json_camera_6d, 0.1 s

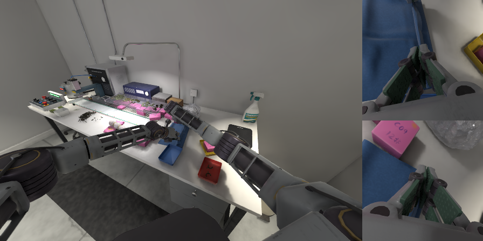R 22 10 935, 34 36 87, 94 -20 -28, 2. L -27 104 794, 47 25 85, 88 -25 -41, 2. Camera 1352, 0 -83 -56
{"right": {"position": [0.022, 0.010, 0.935], "rotation": [-0.077, -0.910, 0.407, 0.938, -0.205, -0.281], "gripper": 0.002}, "left": {"position": [-0.027, 0.104, 0.794], "rotation": [-0.109, -0.937, 0.333, 0.877, -0.249, -0.412], "gripper": 0.002}}

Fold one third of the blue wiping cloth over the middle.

{"right": {"position": [0.008, 0.023, 0.948], "rotation": [-0.108, -0.911, 0.397, 0.922, -0.242, -0.303], "gripper": 0.000}, "left": {"position": [-0.042, 0.117, 0.807], "rotation": [-0.155, -0.929, 0.336, 0.844, -0.301, -0.443], "gripper": 0.001}}
